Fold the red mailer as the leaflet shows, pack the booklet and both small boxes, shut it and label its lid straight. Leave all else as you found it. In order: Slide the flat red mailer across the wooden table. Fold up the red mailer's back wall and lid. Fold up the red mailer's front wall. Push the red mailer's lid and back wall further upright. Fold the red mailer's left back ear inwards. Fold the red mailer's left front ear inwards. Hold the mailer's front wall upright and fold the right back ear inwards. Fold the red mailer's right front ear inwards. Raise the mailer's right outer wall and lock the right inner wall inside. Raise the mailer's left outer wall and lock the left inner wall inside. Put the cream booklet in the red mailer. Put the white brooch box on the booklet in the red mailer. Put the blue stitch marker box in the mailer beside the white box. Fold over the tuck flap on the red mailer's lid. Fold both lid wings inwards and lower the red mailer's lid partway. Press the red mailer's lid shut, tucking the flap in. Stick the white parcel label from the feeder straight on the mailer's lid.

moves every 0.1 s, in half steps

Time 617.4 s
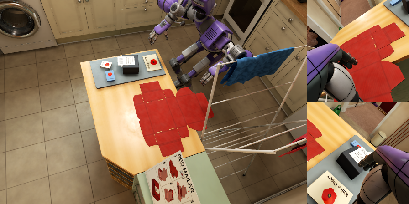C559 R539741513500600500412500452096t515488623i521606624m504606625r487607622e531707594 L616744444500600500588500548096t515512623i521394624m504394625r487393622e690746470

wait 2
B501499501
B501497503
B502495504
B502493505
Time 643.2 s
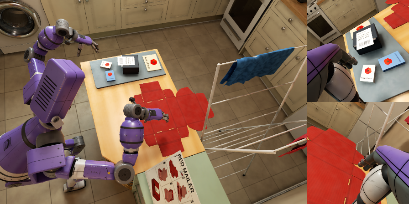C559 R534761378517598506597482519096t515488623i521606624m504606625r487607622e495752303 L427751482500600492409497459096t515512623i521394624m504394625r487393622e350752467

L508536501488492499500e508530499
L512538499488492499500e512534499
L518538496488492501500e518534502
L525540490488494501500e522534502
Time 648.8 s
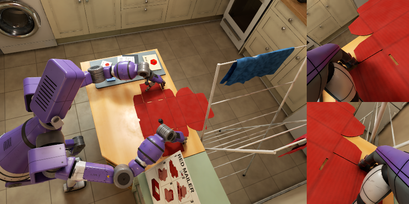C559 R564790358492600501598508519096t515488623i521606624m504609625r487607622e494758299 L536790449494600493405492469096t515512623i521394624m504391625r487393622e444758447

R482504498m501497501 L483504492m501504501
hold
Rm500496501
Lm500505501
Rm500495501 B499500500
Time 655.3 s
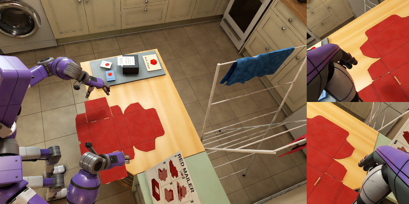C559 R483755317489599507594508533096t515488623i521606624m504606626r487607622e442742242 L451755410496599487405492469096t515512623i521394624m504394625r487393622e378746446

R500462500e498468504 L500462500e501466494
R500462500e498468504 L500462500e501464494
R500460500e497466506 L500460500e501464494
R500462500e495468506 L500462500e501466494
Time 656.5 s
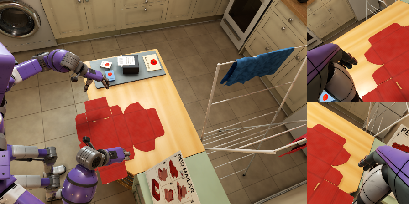C559 R483740317488599507594509533096t515488623i521606624m504606626r487607622e440727245 L451740410495599487405491469096t515512623i521394624m504394625r487393622e377731442

hold
hold
Le512524483
Le521544466
Le524548460
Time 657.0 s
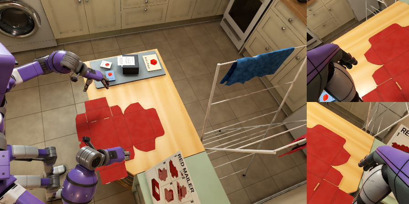C559 R482740317488599507594509533096t515488623i521606624m504606626r487607622e440727245 L451740410495599487405491469096t515512623i521394624m504394625r487393622e379736439

Le526544456
Le521532466
hold
hold
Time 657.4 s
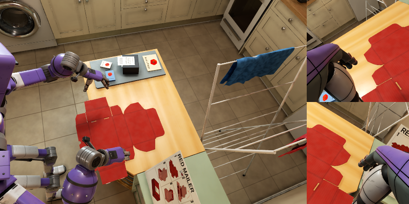C559 R483740317488599507594509533096t515488623i521606624m504606626r487607622e440728245 L451740410495599487405491469096t515512623i521394624m504394625r487393622e383743432

R498504504r500499500 L504504502500498498500
R487528515498498500500t500506501i500494501m500494499r500494500 L521526516491492489500e469508511
R476556526t500511501i500489501m500489499r500488500 L539550530480486480500e447524509
R469568533496496500500t500512501i500488501m500489500r500488500 L547562538474484476500
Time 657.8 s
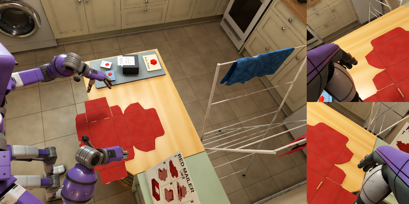C559 R480746319488599506594509534091t515493624i521600625m504600625r488601622e439730245 L455745412503598480407496464096t515512623i521394624m504394625r487393622e377745433

R467570535496496500500t500513500i500488500m500488500r500488500 L549566539474482474500
R469570535496496500500t500513500i500488500m500487500r500488500 L549568537476482474500
R469572533t500513500i500489500m500488500r500488500 L547570538476482474500
R469570533496498500500t500513500i500488500m500488500r500488500 L547570538474482474500
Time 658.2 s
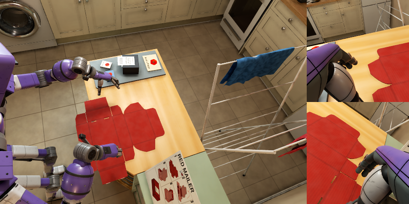C559 R473761327488599503593510536060t515509624i521584625m504585625r488585622e436738249 L466759420523590464412504453096t515512623i521394624m504394625r487393622e368755428

R469570533496496502500t500512500i500488500m500488500r500488500 L547570538474480474500
R469568533496496502500t500510500i500488500m500488500r500488500 L545572536476480474500
R467566535496496500500t500509500i500488500m500488500r500488500 L547572534476480472500
R458550542t500509500i500489500m500488500r500488500 L555558533476482472500
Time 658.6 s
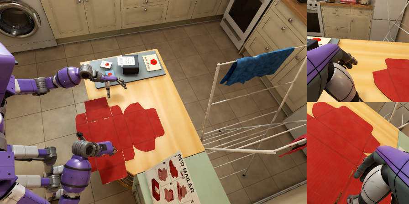C559 R466776334488599499592512538033t515522624i521570626m504571625r488571622e433746254 L477774428545576453421510440096t515512623i521394624m504394625r487393622e366762420

R448534547496498500500t500509500i500494500m500495500r500495500 L563540534476482474500
R441526553496496500500t500503500i500496500m500495500r500496500 L573528533474480474500
R441524555496496500500t500504500i500498500e499526554 L576522529476480474500
R441524555496496502500t500503499i500497499m500498500e499524556 L562514522482484480500
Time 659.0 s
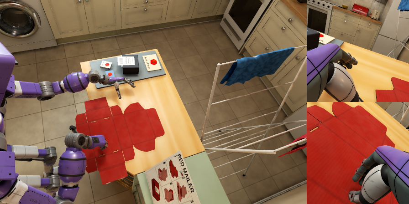C559 R454782345488599496591513540019t515529624i521563626m504563625r488564622e432753264 L493780434564557448431512429096t515512623i521394624m504394625r487393622e376762414

R445522551t501512497i500492498m500496499 L541510516487490487500
R465514531498498500500t500501500i500499500m500499500 L519504510495494493500
Rt500506498i500497499m500498499 L508502503
Rt499495502i500504501m500502501 L502498500500498498500
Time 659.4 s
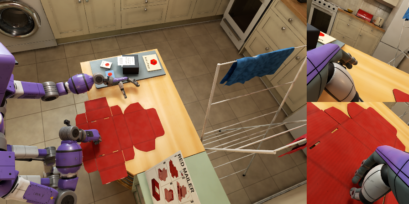C559 R446785352488599494590513541010t516535623i521559625m504561625r488563622e431756272 L498781436569550448435512425096t515512623i521394624m504394625r487393622e381761413

Rm500502500
L500500500
R500502500t500499500
R500514500
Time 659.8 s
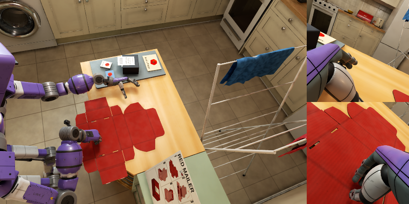C559 R446786352488599494590513541015t515531625i521562625m504562625r488563622e431756272 L498781436570549448436512424096t515512623i521394624m504394625r487393622e381761413

R500524500
R500522500
R500516500
R500514500
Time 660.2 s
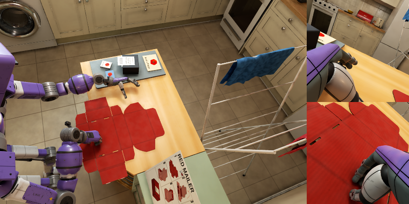C559 R447790352488599494590513541015t515532624i521561625m504562625r488563622e430757271 L498781436570549448436512424096t515512623i521394624m504394625r487393622e381761413

R500516500 L503500494
L519504468498504496500
Ri500503501 L536510439495508491500
Rm500500501 L545510426493510489500
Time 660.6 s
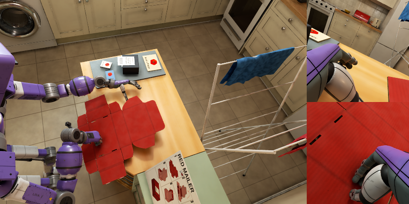C559 R447791352488599494590513541014t515532624i521560625m504562624r488563622e429758271 L502782429570546446434513426096t515512623i521394624m504394625r487393622e384761410

Ri500503501 L545512424493510487500
Ri500504501 L543510428495508488500
L540510431495508490500
R500494498i501504501m499501501 L526504456
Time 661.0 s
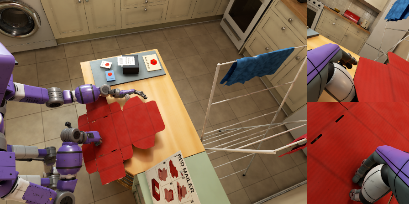C559 R447791352488599494590513541014t515532624i521561625m504561625r488563622e429758271 L512783413570537439430516430096t515512623i521394624m504394625r487393622e392759401

R502482500500498500500
R516464505502486496500i501501500m500501500 L500502500500500500500
R531456509505474490500i500498499
R541474508507470487500
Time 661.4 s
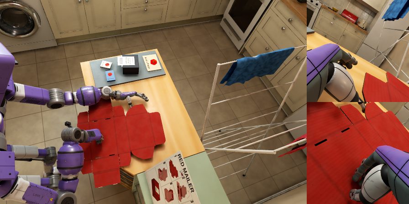C559 R450785353492600495586509550016t515532624i522564626m504562626r488563622e432755270 L513784411569536438430516431096t515512623i521394624m504394625r487393622e394758400

R543494510511470485500
R543506512513470487500e507480466
R541510512511472487500
R528518506507484491500 L500500500
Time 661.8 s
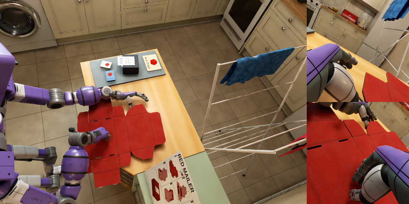C559 R460785356503600502573497568015t515532624i521562625m504563626r488563622e434750263 L513784411569536438430516431096t515512623i521394624m504394625r487393622e394759400

R510528501 L500496500500500502500
R500534500 L500486498501504508500
R498534500 L500470496501508512500t501500500
R496526498m500500501 L493452491501514514500
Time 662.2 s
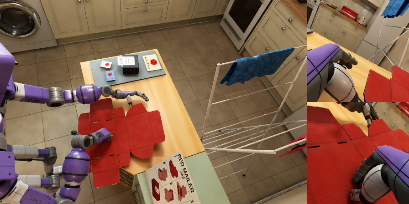C559 R462789356505600504572493569014t515532624i521561625m504561624r488563622e432752262 L512781410566540436427513433096t513512623i521394624m504394625r487393622e393758403

Ri500502501m500501501 L482442482501522516500e486488547
Rt501505499i500499500 L472446475499526516500t504500500
Rt501510497i499496499m500498500 L466452473497530514500t504502500
Rt501514496i499495498m500498499 L463462467497536510500t505504499
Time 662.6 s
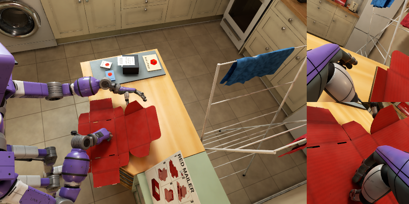C559 R462789356505600504572493569014t515532624i521562625m504561624r488563622e432752262 L506770406549546426415505447096t512507624i521394624m504394625r487393622e390756412

R496524498t501512496 L461472462497538508500t506507498
Rt501505499i500497500 L457488462497540506500t507508498
Rt500500501i500500501 L453502462498540504500t507509498
R494514495500500498500t500499501m500502501 L449518463500534502500t506509497
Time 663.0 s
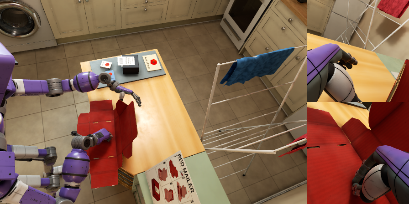C559 R462791356505600505572493569000t516544621i520556623m504559623r488563622e432752262 L496767397524547415404501474096t515510623i521394624m504394625r487393622e389754415

R494512495505500494500t500497501m500501501 L449528467500526502500
R494512495513502485500t500494502i501502501 L452532474500516502500
R495510493520504476500t499492502i501503501m500501501 L459530482500508500500t501503499
R493510491525506472500t499491503m500501501 L467526487t499501499
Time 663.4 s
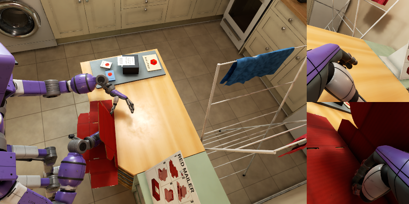C559 R461791356516598514571479567000t516544620i521558624m504560624r488563622e427755257 L485772392511547413401500487096t521516622i521394624m504394625r487393622e384757415

R493508491527506472500t499485504i500504501m500502501 L475520490t498501500
R495508493525506472500t498483505i500503501e442524471 L483514492t497500500
R495508493525506472500t498481505e440526477 L486512495
R495510491527506470500t498480505e429530482 L486516495t496500500
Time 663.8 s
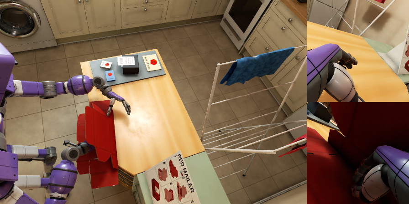C559 R461790355537588531566452558006t516540622i521562625m504562625r488562622e415760251 L481775390511547413401500487096t521514622i521394624m504394625r487393622e379760415

R495510491525506472500t499479505 L487516493t495500500
R497510494516504481500t499478505 L487518491t494500500
R498512496507502491500t499478504 L487522491t493500499
Rt499476504r499504500 L487524493t492500499
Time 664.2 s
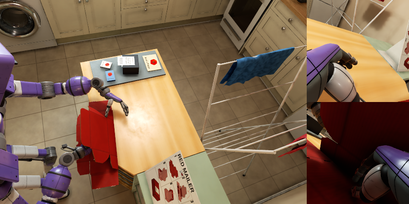C559 R460789355550576541559436549008t515539623i521562625m504562625r488559621e404764249 L478777390511547412401499488096t523513623i521394624m504394625r487393622e376762415

Rt499474504 L487526491t490500499
Rt500472504r499506501 L491522489t488499500
Rt501470504r499508501 Lt490500500
Rt502469504r499508502 Lt490500500
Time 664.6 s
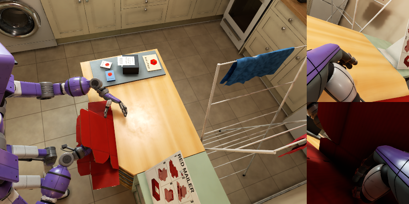C559 R460789354550576541559435548008t514539622i521562625m504562625r488559621e403764249 L476779390510547412401499488096t522509623i521394624m504394625r487393622e375762415

Rt502468504r499509502 L499512490t488499500
Rt502466504r498509502 Lt487499500
Rt503465504r498509501 Lt486500499
Rt503464503r498509501 Lt485500499
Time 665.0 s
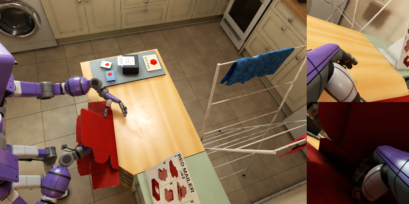C559 R460789354551576541558435548009t513538623i521562625m504562625r487561622e403765249 L476779390510546412401499488096t522507624i521394624m504394625r487393622e375762415

Rt504463503r499509501
Rt505463503r499509501 Lt485502498
Rt505462503r499509501 Lt484502498
Rt505461503
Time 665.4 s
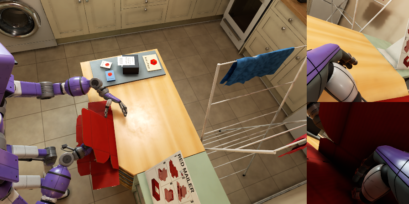C559 R460789354551576541558435548010t514537623i521562625m504562625r487562622e403765249 L476779390510546412401498488096t521506624i521394624m504394625r487393622e375762415

Rt505460502r499509501 L503512492t489493501i500503501m500504500r500503500
Rt505459502 L518498504502492496500t493488501i500509501m500509500r500509500
R502514500498500504500t506460502 L537486515502486496500t494487500i500511501m500513500r500512500
R502512500493500511500 L550488527503476494500t495489500i500513500m500512500r500512500
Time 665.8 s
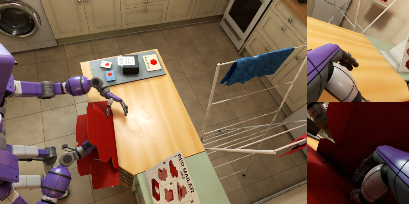C559 R461788354551575541558434548014t516533624i521562625m504562625r487570622e404764249 L480777391513546412401498484083t520501625i521403626m504402625r488401622e377761415

R506508503486500519500r501495499 L553500535502466496500t495504500i500511500m500512500r500512500
R510502503480500526500t503465501r501493499 L549516541502460498500t495499500i500500501m500499500r500504500
R512496503475500532500t501468500r501493499 L538524550504460498500t495486500i500503501m500499500
R514494503473500534500t499473499 L513528574508468501500t496467497i500513500m500505500r500502500
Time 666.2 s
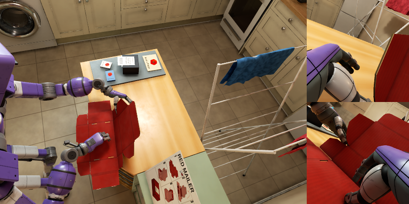C559 R463786355538587531568451555028t521519626i521562625m504562625r487564622e416760252 L490779400535548419408499460071t520495625i521409626m504408625r488410622e378762413

R516496501473498532500t498482499 L494520594512476503500t497463494i499520499m500511499
R520500500473498530500t497492500 L485508597520484504500t500470492i500520497m500514498r500504500
R524502500476498526500t495507501 L483502583526494506500t498520501i500493499m500500501
R528502501478496526500t496524500 L479496572527500508500m500496501
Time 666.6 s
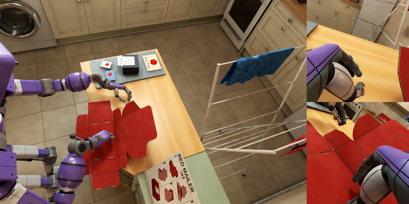C559 R467786354518597514575478562043t518504626i521562625m504562625r488563621e428754258 L488782419542559431414502450023t517462620i521429625m504420624r488413622e375759419

R530502501478496526500t497526499e549466533 L470494562530502507500
R530504501480498526500t499520498 L437490528528506497500
R526506500480498524500t500510498 L404488497527508488500
R514518499 L394486472528510482500
